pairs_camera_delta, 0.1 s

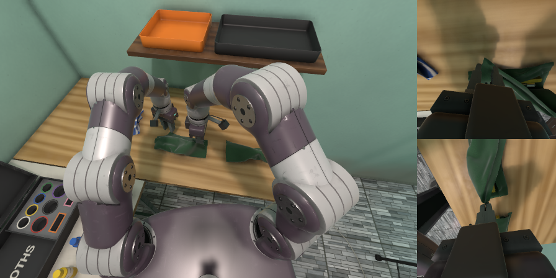R -33 2 701, -1 55 83, 17 -82 55, 2. L -177 -52 818, 0 56 83, 91 34 -23, 24. Base. Head -6 56. Camera 1460, 0 -56 -83

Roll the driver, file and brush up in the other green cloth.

R: position x=+0 y=+0 z=+0 grip=-2 | L: position x=+3 y=+10 z=+14 rotation rx=-0.1 ry=-3.2 rz=-4.7 | base forward=+0 left=+0 turn_left=+0.0 | head pan=+0.1 tilt=+0.0
